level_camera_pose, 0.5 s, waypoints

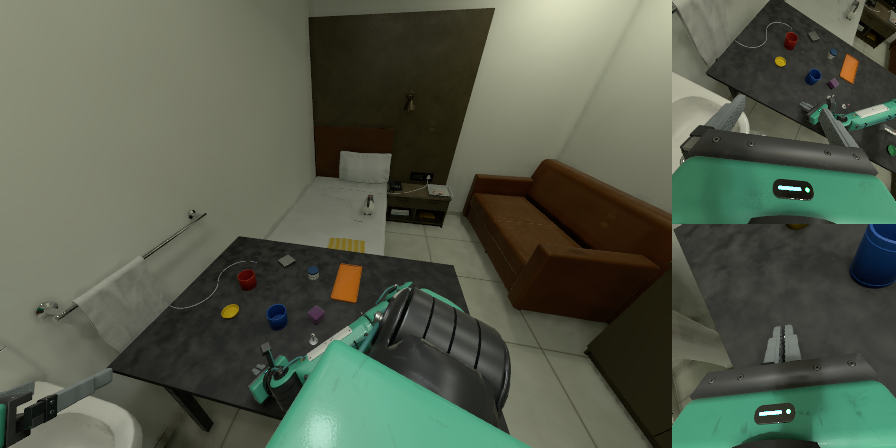R -242 760 348, -62 63 47, 62 2 78, 5. L -409 384 154, 2 66 75, 99 -13 9, 110. Base. Camera 775, 0 53 85, 100 0 0
R440690337438563547562502578005 L398596289502566575599487509110 B500500500

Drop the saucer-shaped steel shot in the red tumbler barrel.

R438675340439562549564502577002
